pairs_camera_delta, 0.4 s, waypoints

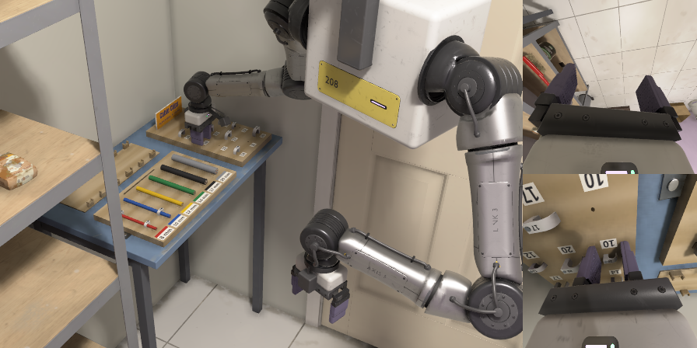R -184 -113 2038, -2 82 58, -47 50 -73, 33. L 115 254 1343, -2 82 57, 66 43 -61, 94. Base. Camera 1903, 2 -82 -57

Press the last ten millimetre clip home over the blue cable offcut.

R: position x=-1 y=+0 z=+0 grip=-33 | L: position x=+0 y=+0 z=+0 | base forward=+0 left=+0 turn_left=+0.0
